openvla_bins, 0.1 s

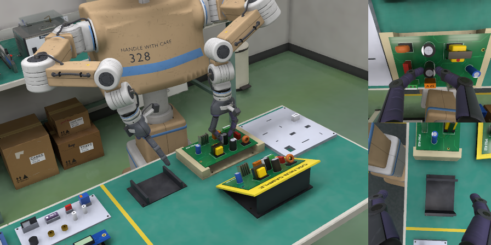R -97 87 1413, 35 69 63, 54 40 -74, 126, tips 0 -91 135, 0 90 136. L 137 43 1532, 9 85 52, -83 35 -43, 22, tips 0 19 145, 0 -19 146. Base. Camera 898, -8 -86 -51

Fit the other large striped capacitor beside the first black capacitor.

128 128 128 128 128 128 255 128 128 128 128 128 128 128 124 126 128 128 128 67 128 133 128 128 124 128 128 128 128
